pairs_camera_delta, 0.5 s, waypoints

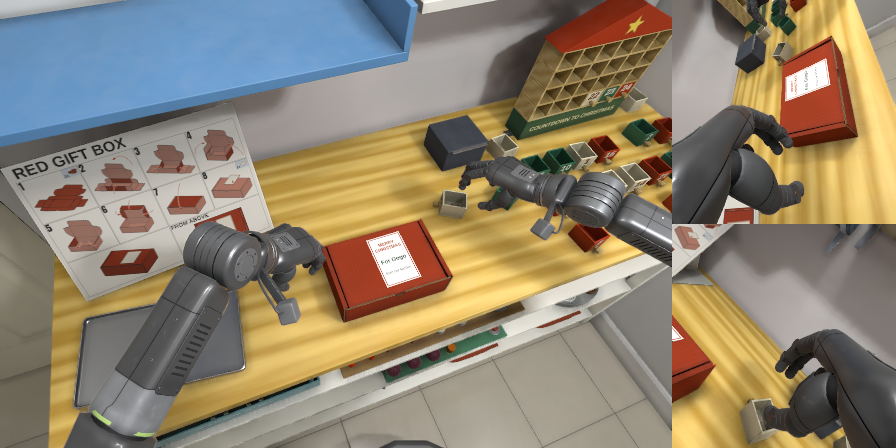R 288 -62 826, -30 26 92, -62 -79 2, 40, tips 15 19 125, 23 74 125, 7 74 125, -10 40 66, -21 39 59. L -66 89 689, -8 51 85, -73 56 -40, 40, tips 15 -19 124, 24 -74 126, 6 -74 125, -10 -40 66, -22 -39 60. Base. Camera 795, 2 -56 -83

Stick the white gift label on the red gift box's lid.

done
